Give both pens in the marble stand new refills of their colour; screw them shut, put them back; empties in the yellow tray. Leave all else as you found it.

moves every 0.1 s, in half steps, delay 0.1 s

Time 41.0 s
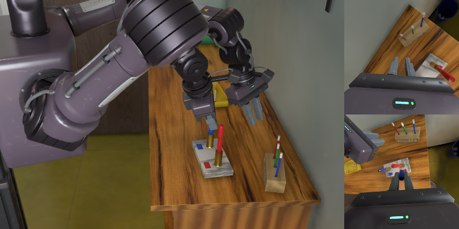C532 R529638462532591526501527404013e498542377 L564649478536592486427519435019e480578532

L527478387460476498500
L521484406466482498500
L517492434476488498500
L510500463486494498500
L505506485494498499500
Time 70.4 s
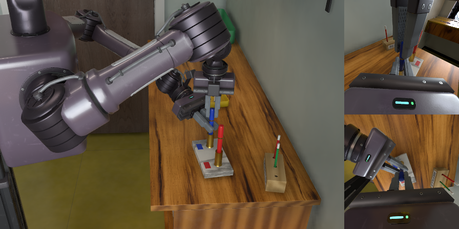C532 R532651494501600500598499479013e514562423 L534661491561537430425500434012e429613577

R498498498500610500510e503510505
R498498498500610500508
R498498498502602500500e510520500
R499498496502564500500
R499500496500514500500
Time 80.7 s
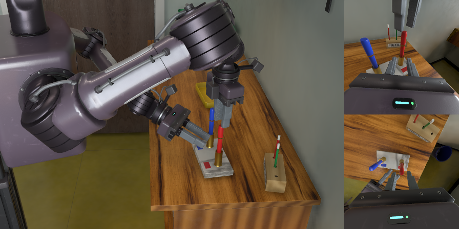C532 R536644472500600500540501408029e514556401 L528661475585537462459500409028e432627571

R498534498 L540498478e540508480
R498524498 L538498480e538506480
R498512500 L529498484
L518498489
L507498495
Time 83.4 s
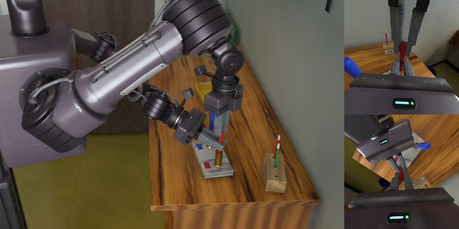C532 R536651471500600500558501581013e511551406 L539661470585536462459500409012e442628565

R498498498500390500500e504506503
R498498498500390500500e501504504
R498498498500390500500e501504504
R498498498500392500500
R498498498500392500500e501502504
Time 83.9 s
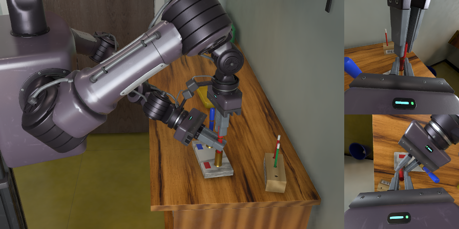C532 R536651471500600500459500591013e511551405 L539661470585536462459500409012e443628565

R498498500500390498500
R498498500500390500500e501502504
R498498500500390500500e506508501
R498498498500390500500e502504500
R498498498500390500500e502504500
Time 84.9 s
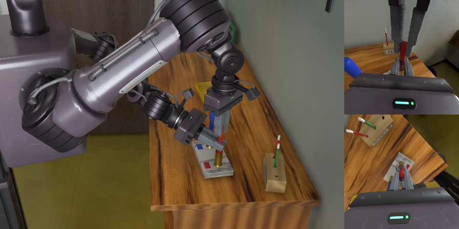C532 R536651471500600500441500419013e510549406 L539661470585536462459500409012e442628565

R498498500502398500500
R498498498502438500500
R498498498500486500500
R500498498500544500500
R500500498500588500500
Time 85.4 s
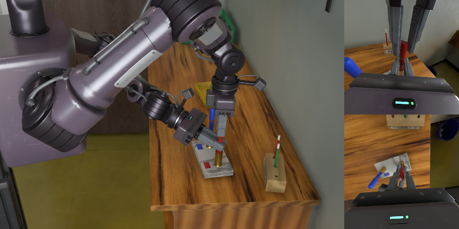C532 R536650472500600500490500400021e506545408 L539661470585536462459500409012e443628565

R498500498500606500500
R498498498500610500500
R498498498500610500500
R498500498500610500500
R498500500500610500500
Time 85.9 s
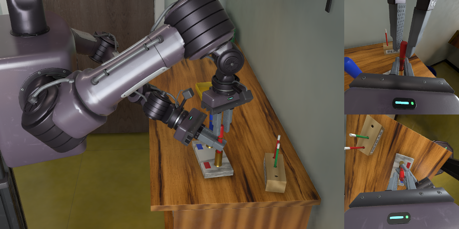C532 R536650471500600500406500465021e513554404 L539661470585536462459500409012e442628565

R498498500500610500500e512522500
R498498498500608500500
R498500498500608500500
R498500498500610500500
R498500500500610500500e505510505
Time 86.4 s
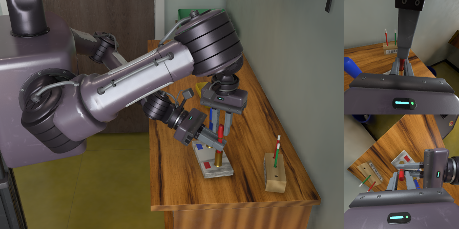C532 R536651471500600500423500563021e517560402 L539661470585536462459500409012e443628566

R498498500500610500500e501500508
R498498500500608500500e499498508
R498500498500610500500e501502506
R498498498500610500500e501502506
R498498498500610500500e501502504
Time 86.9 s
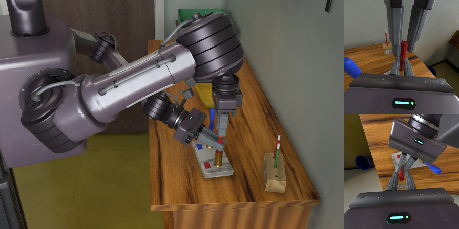C532 R536650471500600500506500600021e517560402 L539661470585536462459500409012e443628565

R496500497500610500500e499500506
R496500499500610500500e501502504
R498498500500608500500e501502506
R498498498500608500500e501504504
R498498498500610500500e504508503
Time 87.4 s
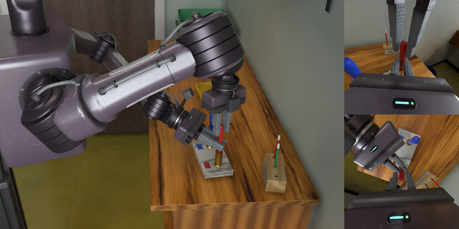C532 R536650472500600500589500546021e517560402 L539661470585536462459500409012e442628565

R498500498500610500500e502504502
R498500500500610500500e502502502
R498498500500610500500e499500504
R498498500502610500479
R498498500502608500500e506512499
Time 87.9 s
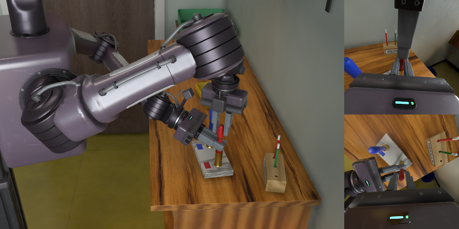C532 R536650472500600500578500437021e517561402 L539661470585536462459500409012e443628565

R498500498500602500500e501500504
R498500498500564500500
R498498500500522500500
hold
hold
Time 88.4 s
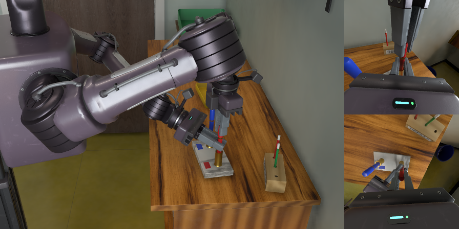C532 R536651471500600500539500408013e518561401 L539661470585536462459500409012e442628565

hold
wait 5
R498498500500454500500e492488509
R498498500500406500500
R498498500500392500500
R498498500500392500500e486476514
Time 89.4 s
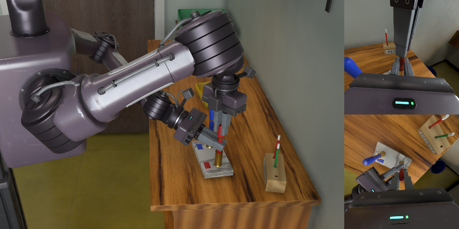C532 R536650472499600500575500434013e516559402 L539661470585536462459500409012e442628566

R498498500500390500500
R498498500500390500500
R498498500500390500500e484474514
R498498500502390500500
R498498500500390500500e490488509
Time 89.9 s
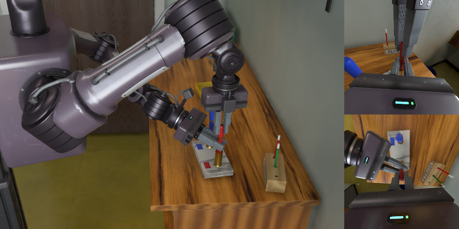C532 R536650472499600499591501542013e511551406 L539661470585536462459500409012e442628565

R498498500500390498500
R498498500502392500500e499500504
R498498500500392500500e508510499
R500498500500390500500
R500498500502390500500e502502500
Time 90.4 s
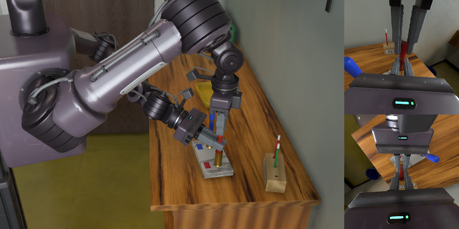C532 R536650472500600499520501598013e511550406 L539661470585536462459500409012e442628566

R498498500502390500500e505508497
R498498500500390500500e502502500
R498498500500390500500e502502500
R498498500502390500500e500502500
R498498500502390500500e500502500
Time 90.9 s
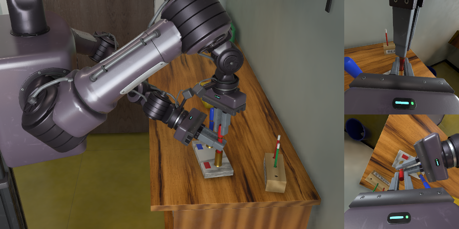C532 R536650472500600499425501566013e511550406 L539661470585536462459500409012e442628566

R498498500500392500500e504504501
R498498500500392500500
R498498500502390500500e502502500
R498498500502390500500e504506499
R498498498500390500500e502504502
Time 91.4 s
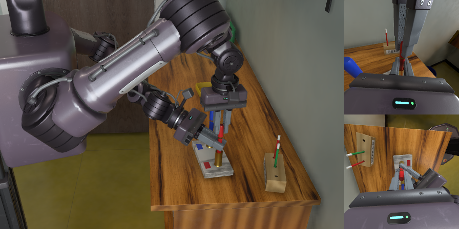C532 R536650472500600500409500459013e510550406 L539661470585536462459500409012e442628566

R498498500500390500500
R498498500500390500510
R498498500500390500508
R498498500500398500500
R498498500500436500500
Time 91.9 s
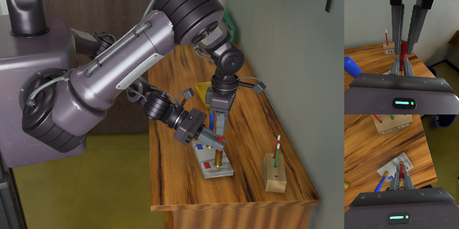C532 R536650472500600500487500401013e506545408 L539661470585536462459500409012e442628566

R498498500502486500500
R500498498500544500500
R501498496500588500500
R498500498500606500500
R498500498500610500500
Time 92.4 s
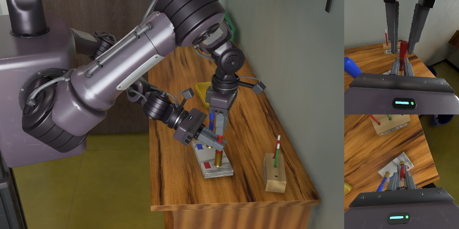C532 R536650472500600500445500417021e509549406 L539661470585536462459500409012e443628566

R498500498500610500500
R498498498500610500500
R498498498500610500500
R498500498500608500500e515522496
R498500498500608500500
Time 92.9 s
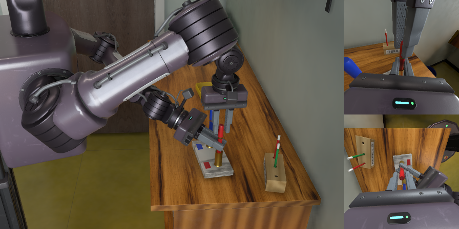C532 R536650472500600500400500506021e514556403 L539661470585536462459500409012e443628566

R498498500500610500500
R498500500500610500500
R498500498500610500500e506510503
R498498498500610500500e499500506
R498498500500608500500e499500508
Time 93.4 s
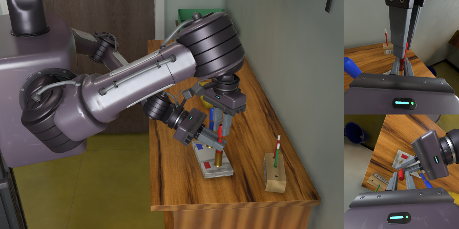C532 R536650472500600500455500589021e516559402 L539661470585536462459500409012e442628565

R496500499500608500500e501504506
R498498498500610500500e501500506
R498500498500610500500e501502504
R498500498500610500500e501502506
R498500498500610500500e501504504
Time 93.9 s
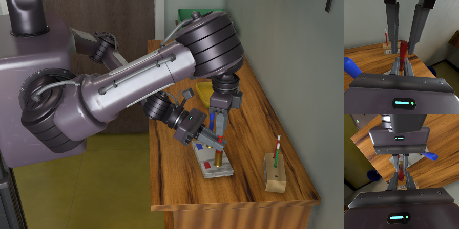C532 R536650472500600500545500589021e516559402 L539661470585536462459500409012e443628565

R498498500500610500500e499500506
R498498500500610500500e501502504
R498498498500610500500e501502504
R498500498500608500500e502504502
R498500498500608500500e504508503
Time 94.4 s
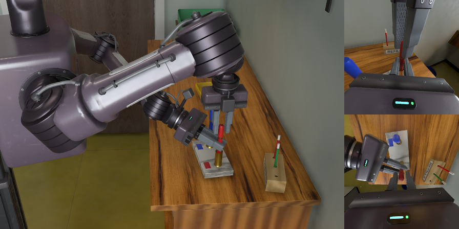C532 R536650472500600500600500505021e516559403 L539661470585536462459500409012e443628565

R498498500500610500500e502504502
R498498500500610500479
R496498499500610500500e504506501
R498500498502602500500e500498502
R498498498500562500500
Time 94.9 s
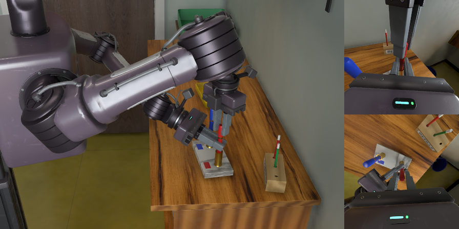C532 R536650472500600500547500412014e517561402 L539661470585536462459500409012e442628565

R498498500500522500500
hold
hold
hold
hold
R496498499500452500500
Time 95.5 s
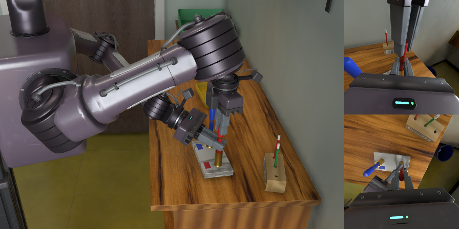C532 R536650472500600500539500408013e517561402 L539661470585536462459500409012e442628566

R496498499500406500500e490482509
R498498500500392500500
R498498500500392500500e486476512
R498498500500392500500
R498498500500390500500
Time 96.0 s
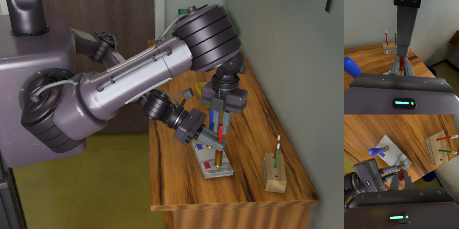C532 R536650472500600500595500470013e514555404 L539661470585536462459500409012e442628565

R498498498500390500500e481476515
R498498498500390500500
R498498498500390500500e490488511
R498498498500390500500
R500498498500392500500e501500504
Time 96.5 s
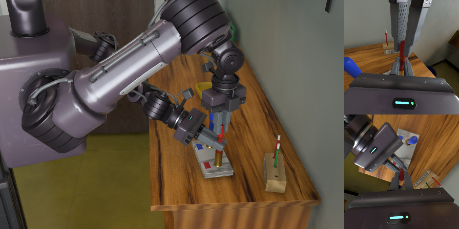C532 R536650472499600499580501560013e510550406 L539661470585536462459500409012e443628566

R500498500500392500500e506506501
R500498500500390500500
R498498500500390498500e500502502
R498498500502390498500e507510495
R500498498502390500500e504506499
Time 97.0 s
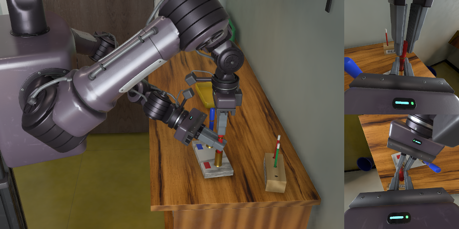C532 R536650472500600499479501598013e510550406 L539661470585536462459500409012e442628566

R500498500500392500500e504504503
R500498500500392500500
R498498500502390500500e502502502
R498498500502390498500e505508497
R498498500502390500500e502502502
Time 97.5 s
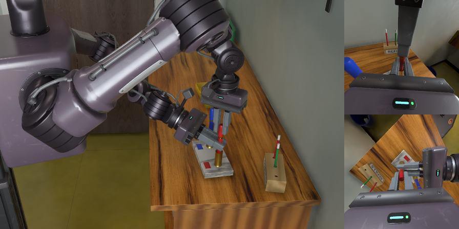C532 R536650472500600499409500541013e510550406 L539661470585536462459500409012e442628565

R498498500500390500500e502502502
R498498502500390500500e502502502
R498498502502390500500e502504502
R498498502502390500500
R498498500502390500510
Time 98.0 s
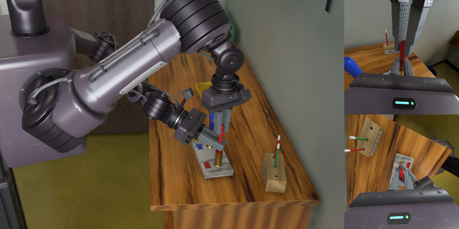C532 R536650472500600500419500441013e510550406 L539661470585536462459500409012e442628566

R498498500500390500508
R496498501500398500500
R496498499502436500500
R498500498500486500500
R501500496500540500500
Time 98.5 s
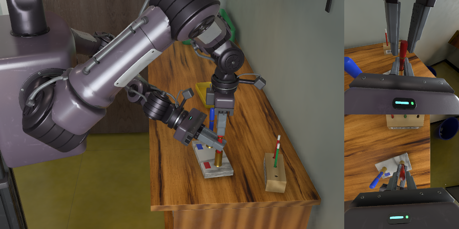C532 R536650472500600500496500400023e506545408 L539661470585536461459500409012e443628565

R500500498500582500500
R500498498500598500500
R498500498500600500500
R498500498500602500500
R498498498500602500500
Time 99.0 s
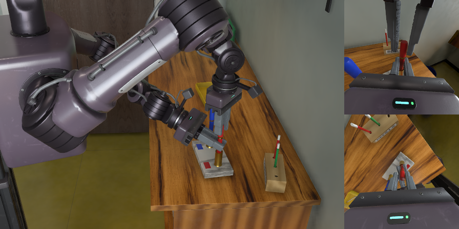C532 R536650472500600500426500433021e511551405 L539661470585536462459500409012e443628566

R498498498500600500500
R496500499500600500500e514520498
R498500500500602500500
R498498498500602500500
R498500498500600500500
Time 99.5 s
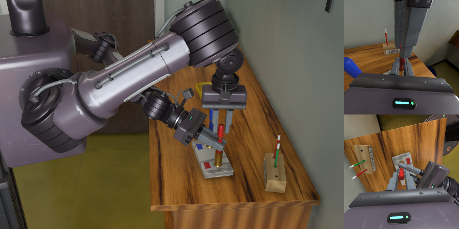C532 R536650472500600500401500513021e514556403 L539661470585536462459500409012e442628565

R498498498500600500500
R498498498500602500500e503508505
R498500500500602500500e499498508
R498498500500600500500e496496510
R498500498500600500500e499500506
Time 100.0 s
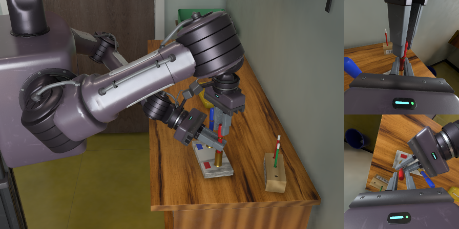C532 R536650472500600500463500593021e516559402 L539661470585536462459500409012e443628565

R498500498500602500500
R498498498500602500479e501502506
R498498498500600500500
R496498499500594500500e499498508
R498500500500558500500
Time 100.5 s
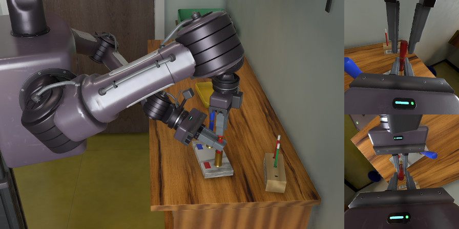C532 R536650472500600500547500588021e517560402 L539661470585536462459500409012e443628566

R498498500500520500500
hold
hold
hold
hold
R498498500500456500500e492486509
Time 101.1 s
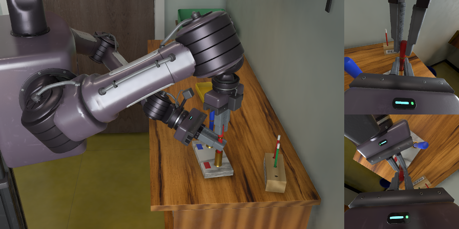C532 R536650472500600500568500573013e516559402 L539661470585536462459500409012e442628566

R498498500500414500500
R498498500500400500500
R498498500500400500500
R498498500500400500500e484476512
R498498500500398498500
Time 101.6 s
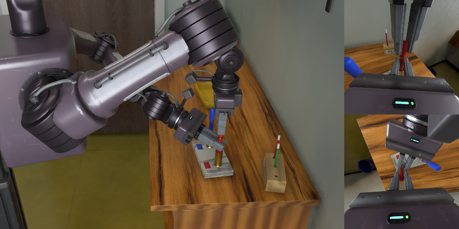C532 R536650472500600499486501599013e513553405 L539661470585536462459500409012e442628565

R498498500500398498500
R500498500500400500500
R500498500500400500500e495494505
R500498500502398500500e504506499
R498498500502398500500
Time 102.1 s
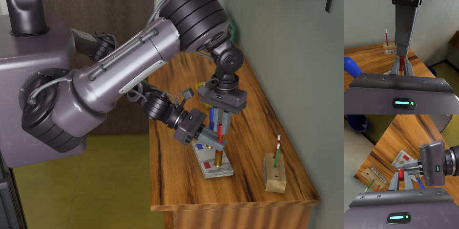C532 R536650472500600499415501553013e510549406 L539661470585536462459500409012e442628565

R498498500502400498500e502502500
R498498500500400498500e504506501
R500498500500400500500e504506501
R498498500502398500500e504506501
R498498500502398500500e502502502
